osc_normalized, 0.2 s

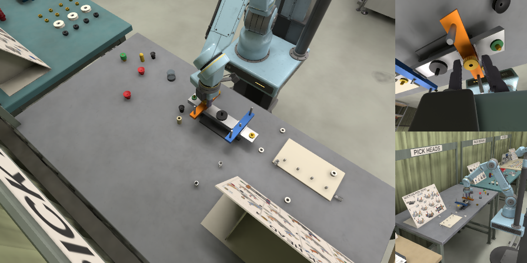R 525 87 91, -1 -1 -100, -23 -97 1, 35. Base. Camera 950 380 775, -40 -31 -86, -63 77 1

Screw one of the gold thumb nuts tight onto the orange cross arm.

[-0.041, 0.000, -0.002, 0.012, 0.012, 0.628, 0.02, 0.000, 0.000, 0.000]
